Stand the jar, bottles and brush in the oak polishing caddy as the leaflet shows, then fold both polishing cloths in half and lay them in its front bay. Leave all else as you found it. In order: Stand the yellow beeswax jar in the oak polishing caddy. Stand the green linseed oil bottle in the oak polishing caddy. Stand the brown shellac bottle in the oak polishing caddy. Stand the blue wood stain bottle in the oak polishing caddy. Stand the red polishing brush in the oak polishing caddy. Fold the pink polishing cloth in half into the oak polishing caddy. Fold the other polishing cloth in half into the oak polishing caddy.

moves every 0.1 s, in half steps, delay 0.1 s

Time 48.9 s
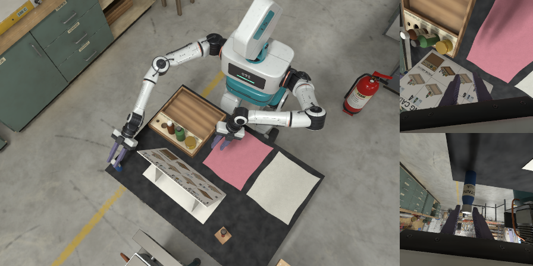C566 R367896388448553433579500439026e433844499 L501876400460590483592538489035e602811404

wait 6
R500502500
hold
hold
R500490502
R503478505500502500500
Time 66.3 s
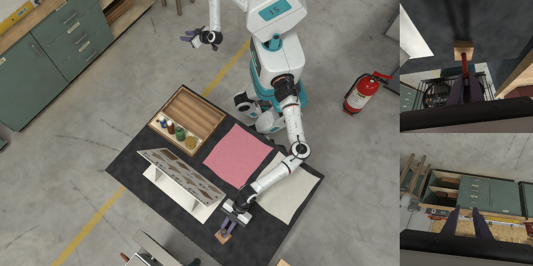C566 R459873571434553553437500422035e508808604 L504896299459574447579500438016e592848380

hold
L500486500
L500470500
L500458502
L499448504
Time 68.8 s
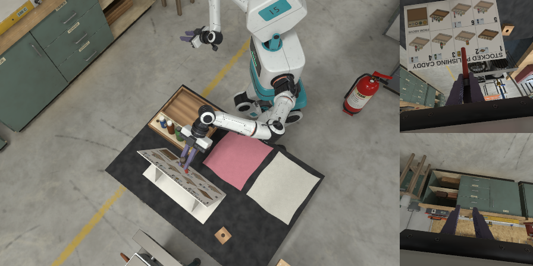C566 R459873571434553553437500422035e508808604 L461835364459575447579500438016e559817393

L411516553
L412522557
L416526560
L423530565
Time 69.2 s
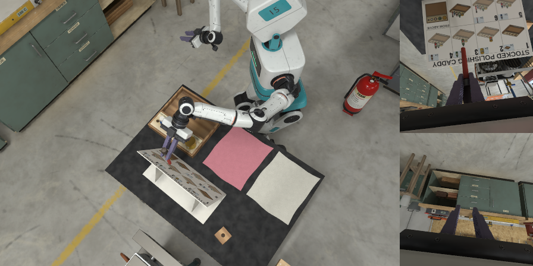C566 R459873571434553553437500422035e508808604 L441839376459575448579500438016e541814406

L430536570
L435538576
L445540579
L454544585
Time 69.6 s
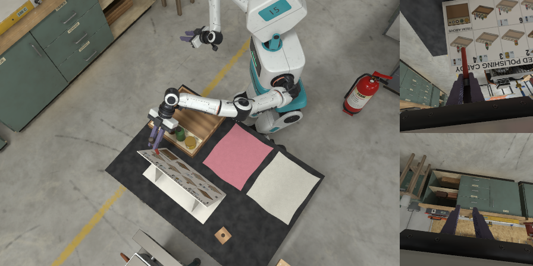C566 R459873571434553553437500422035e508808604 L426847393459575447579500438016e527817420

L463546589
L471548590
L479548592
L485550593
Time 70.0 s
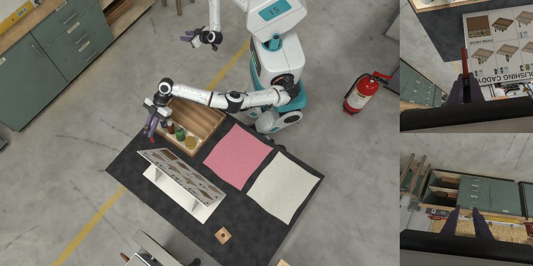C566 R459873571434553553437500422035e508808604 L419858413459574447579500438016e519822432

L489552594
L493552594
L497552593
L499552591
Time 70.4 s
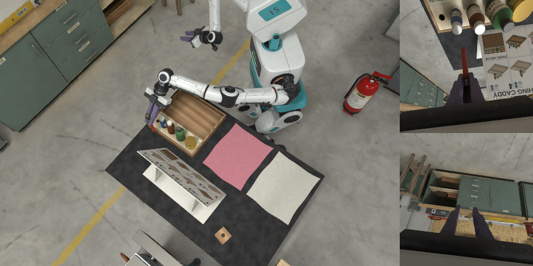C566 R459873571434553553437500422035e508808604 L417870434459574447579500438016e515826442

L502556586
L504554576
L504544554
L505530529
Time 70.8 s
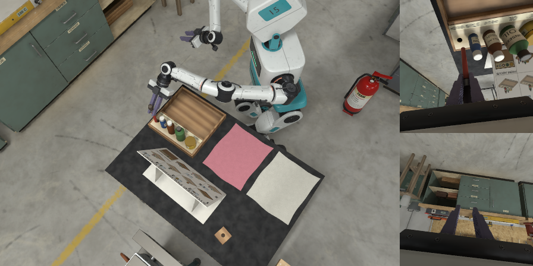C566 R459873571434553553437500422035e508808604 L417881452459574447579500438016e512831452

L502514511
hold
L500500500
hold
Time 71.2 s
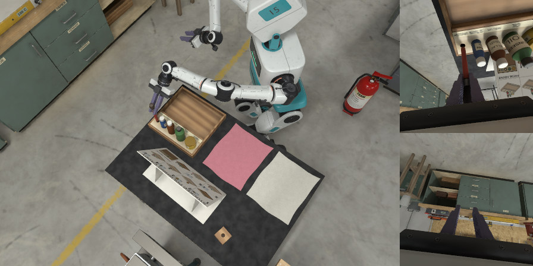C566 R459873571434553553437500422035e508808604 L418884454459574447579500438016e511833453

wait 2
L502506500
L502514502
L500518500
L500520500
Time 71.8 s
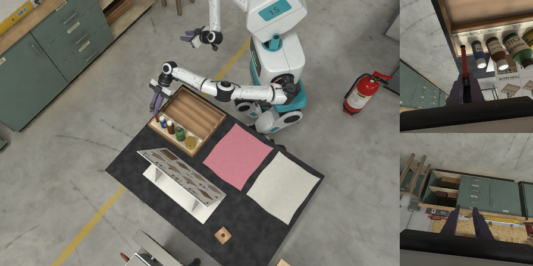C566 R459873571434553553437500422035e508808604 L418886455459574447579500438016e511834453

L500528500
L500532500
L500528500
L500524500
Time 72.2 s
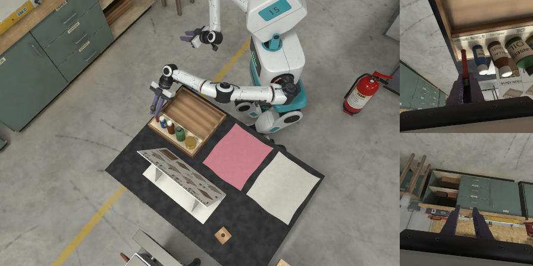C566 R459873571434553553437500422035e508808604 L418892455459574447579500438016e511836453

L500514500
hold
hold
L500500500500500500512
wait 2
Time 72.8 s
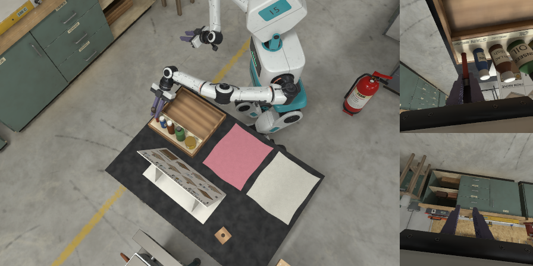C566 R459873571434553553437500422035e508808604 L418895454459574447579500438016e511838452

hold
L500500500
hold
R503502494498502500510 L503494505
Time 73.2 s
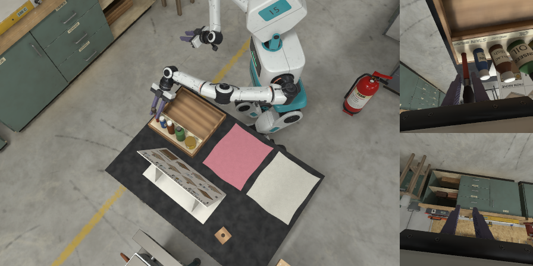C566 R459873571434553553437500422035e508808604 L418895455459574447579500438028e511838452

R507508485494502497500 L508486512
R509514471489506494500 L515472519
R516522456482510489500e494490468 L523460529502498498500
R520524447476512485500e498484465 L535460531509494498500
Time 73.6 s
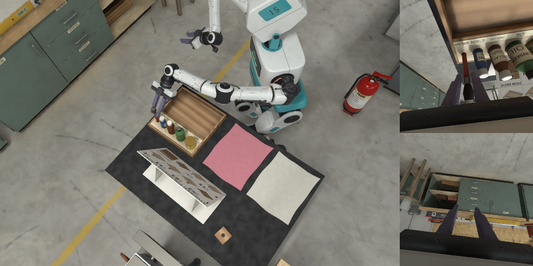C566 R460875568437557552435498424045e507808602 L420891457458574447579500438028e511835452

R520524445474514485500e495496475 L551466530517490495500
R520526447472514485500 L561476523526486493500
R520524449470514484500 L565486520528482491500
R519520451472514485500 L564494516530482491517
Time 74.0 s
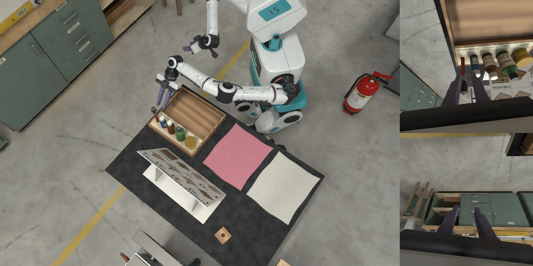C566 R464881556449573546427491432045e506807596 L430884463464581454583505444028e513829447

R517520452472516485500 L561498511530482491500
R517520452472516485500 L560502507530482489500
R516520456472514485500 L558506507530482489500
R516518456472514485500 L556510504530482489500
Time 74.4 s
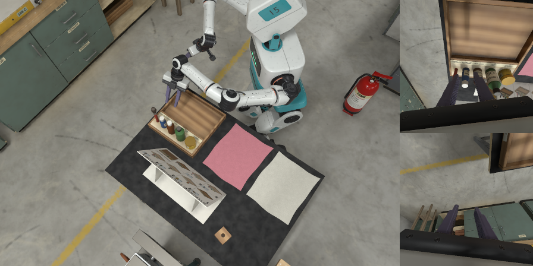C566 R469885545463587534418487444045e503811595 L444883466475592470590510457045e516826436

R517516454472514485500 L554512504530482489500
R517516454472514485500 L553514502530482489500
R514516456470514484500 L551514501530482491500
R515516454470514484500 L549516499528482491500e529518442
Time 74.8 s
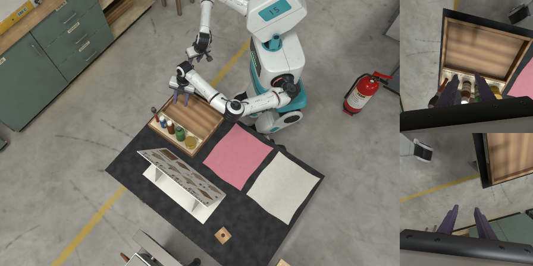C566 R472889535477596518411486457045e501815596 L456885467485598489595512473045e521829423

R517514454472516485500 L547516499528484491500e533518443
R517514452472516485500 L547518497530484489500
R517514450472514485500 L550520495530482489500
R515514450472514487500e496520511 L550520495530482491500
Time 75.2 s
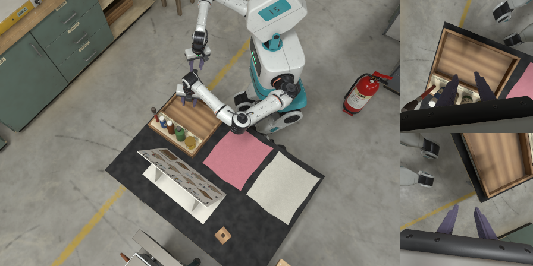C566 R476892524490599498405490471045e499821599 L467889466491599510599510488045e528834410

R516514448472514487500 L550522493530484491500
R518516448472514485500 L550524491528484491500
R518514446474514485500 L551526489526484491500
R515512454480512488500 L544520492521488494500
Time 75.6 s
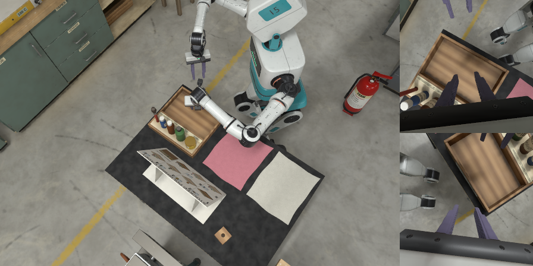C566 R479895513499597478402495483045e497826601 L479894465495595531600505503045e539842397

R510508465485506493500 L532514494515492495500
R506504481491504496500 L517508497509496496500
L506504499
L502500498500500500500
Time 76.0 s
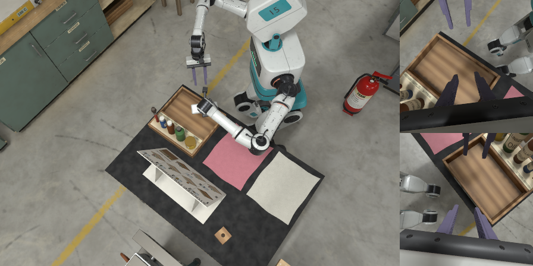C566 R482897505504594466401500490045e496830601 L486897463496591542599500511045e548846390

L500500500
hold
hold
hold
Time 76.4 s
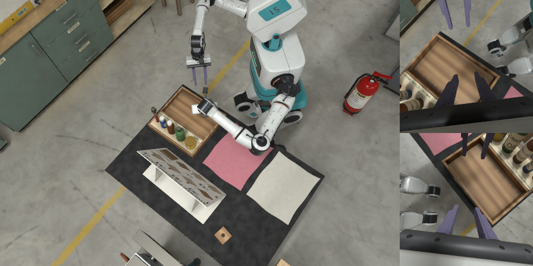C566 R482897505504594466400500490045e496830601 L486897463496591542599500511045e548847390

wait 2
R498500500 B500500503
B500500512
B500500525
L500500498 B499500538
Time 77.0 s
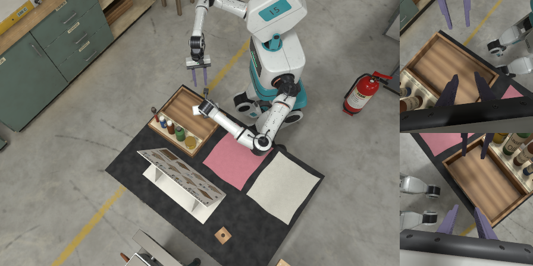C566 R482897502504594466401500487045e495830599 L487897461495591542599500513045e550847390

R500500498 B499500550
R502500498500498500500 L502500498 B499500559
L502500498 B499500566
R500500498 B499500570
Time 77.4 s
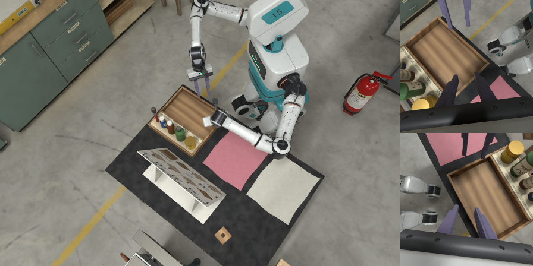C566 R487897485510594467404500471045e484831584 L499897444488591540596500529045e570847385

B499500572
B498500571
L500500500 B498500568
B499500563
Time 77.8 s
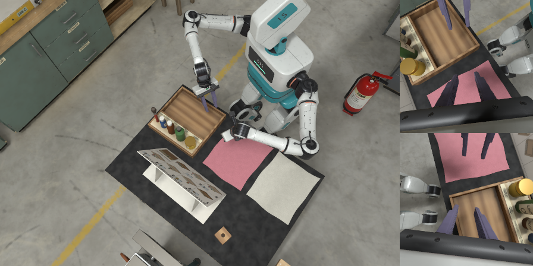C566 R497897463517594471413500450045e473831559 L518897426479591537587500550045e601847384

B500500556
B499500545
R500500502 B499500533
B500500521
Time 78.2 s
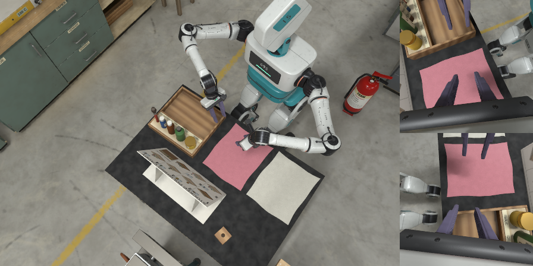C566 R508897449522594474422500437045e468831539 L535897416473591533578500563045e625847389

R498500502 L498500502 B501500510
R496500501500502500500 L496500501 B507500512
B518500527
R501502496500500500500 L501502496 B529501544
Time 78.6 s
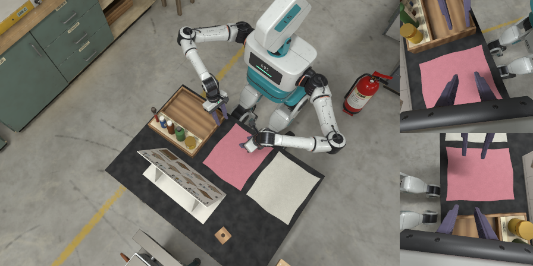C566 R510897444523594474425500434045e467831532 L538897413472591531575500567045e630847390

B535502553
B534502552
B528501543
B517500527
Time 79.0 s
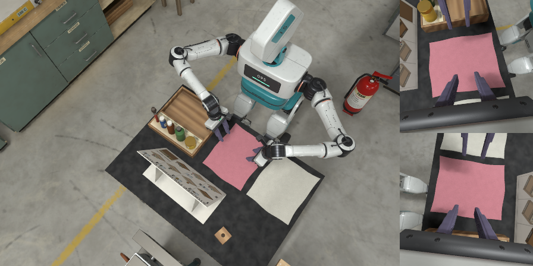C566 R513898421526594478437500423045e457830503 L546897394468591527563500577045e640847387

hold
R499498504 L499498504
hold
hold
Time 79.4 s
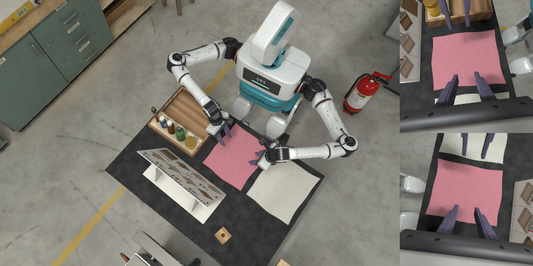C566 R514897417527594479439500421045e454831493 L547897391467591526561500579045e643847386

hold
hold
R500512502 L500512500
R498528502 L498528502
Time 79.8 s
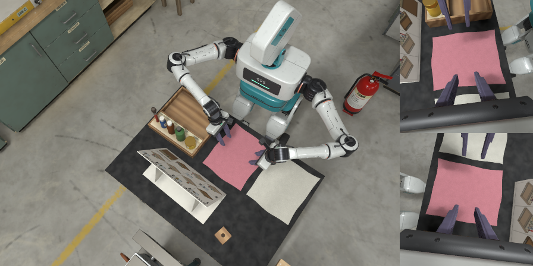C566 R514898417527594479439500421045e455831494 L547897391467591526561500579045e643847386

R495550503500502500500 L496550501500502500500
R495568505 L493568503
R495576505500502500500 L493576503500502500500
R495572505 L493572503
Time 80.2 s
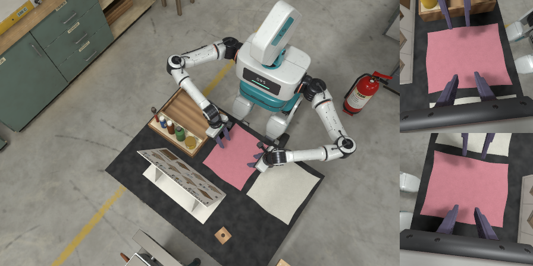C566 R513910418527594479438500422045e453835494 L546910392467591526562500578045e643851386

R497556504 L496556501
R500538502 L498538500
R500526502 L500526500500502502500
R500516500 L500518500
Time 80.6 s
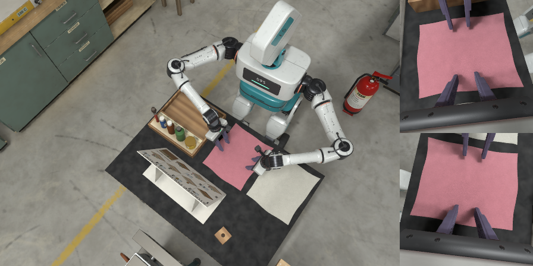C566 R513921419527594479438500422045e453842493 L545921392467591527563500578045e642856386

R500508500 L500508500
hold
R500504500
R500504500500502500490 L500504500500500498490
R500504500500502500490 L500504500500500498490
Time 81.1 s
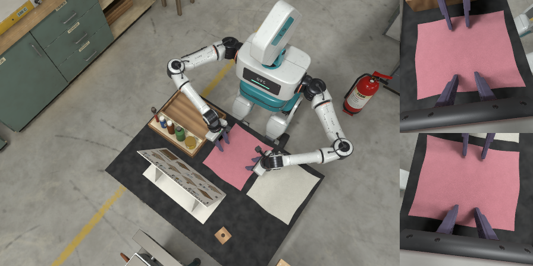C566 R513923419527594479438500422045e453843493 L545922392467590527563500578045e642857386

R500504500500500500490 L500504500500500500490
hold
R500504500500500500490
R500504500500500500490
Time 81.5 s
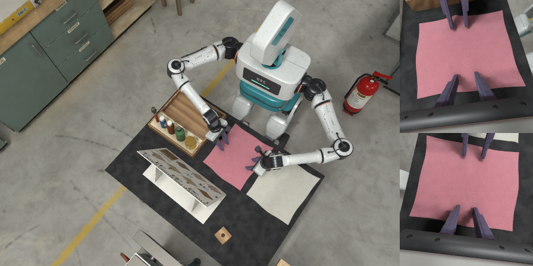C566 R513923419527594478437500422036e452843493 L545922392467591527563500578045e642857386

R498504500502500500490 L500504500500500500490
R498504500502500500490 L500504500500500500490
R500504500500500500493 L500504500500500498490
L500504500500500498490
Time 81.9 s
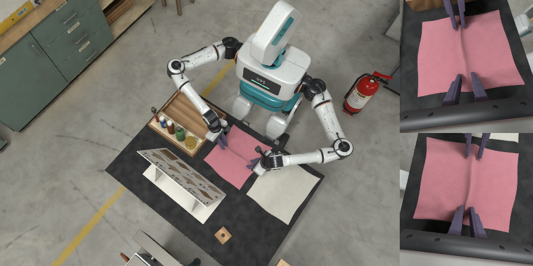C566 R513923418527594479437500422017e453843493 L545922392467590527563500578027e642857386

L500504500500500500491
hold
R500504502502500500495 L502504500500500500495
R500502502502500500495e503494496 L502502500
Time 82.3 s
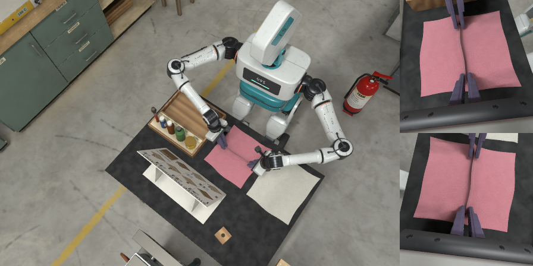C566 R513923418527594478437500422010e452843493 L545922392467591526563500578008e641857386

R500500502e503494496 L502500500
R500498502e500492502 L502496500
R500496500e500498500
R500496500e500498500 L500496500
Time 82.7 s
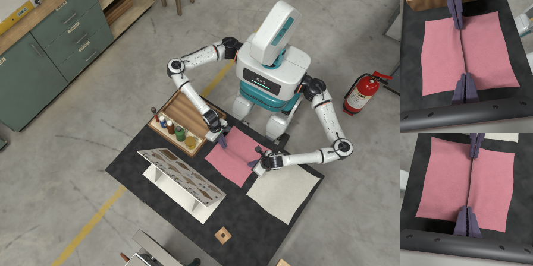C566 R513922418527594479437500422003e453841493 L545922392467590527563500578002e642857386

hold
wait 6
L502500500
hold
hold
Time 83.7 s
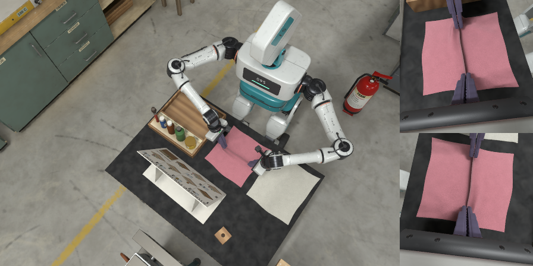C566 R513922418527594479437500422003e453841493 L545922392467591527563500578002e642856386

hold
R500488500 L500488500
R500472500 L500472500
R500446500 L500448500
R500426500 L500428500e498466498
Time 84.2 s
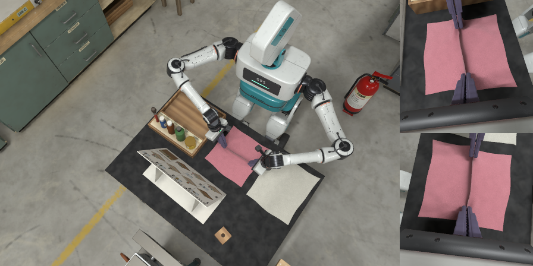C566 R513919418527594479437500422003e453840493 L545918392467590527563500578002e642855386

R500412500 L500412500
R500404500 L500404500500500498500
R498400502 L498400502
R493402503 L493402505
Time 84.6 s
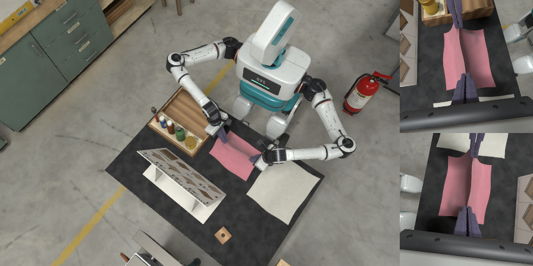C566 R513900418527594479437500422003e453832495 L545900392467591526563500578002e641848386

R479408512500498500500e502464523 L481408513
R463416522e495468538 L463416522
R443436534 L442436536
R427460545 L429458546500498500500e431464498
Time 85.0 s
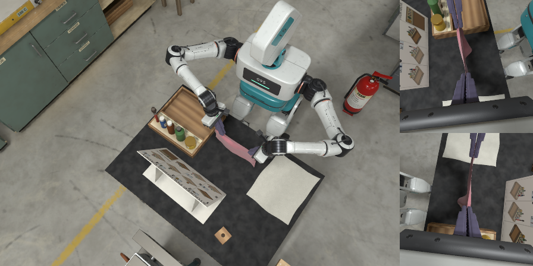C566 R508879421527594478438500422003e453824501 L541879395467591527563500578002e634839385

R418482550 L418480550e425470500
R417492552 L415494551
R415498551 L415500551
R415502551 L415500551
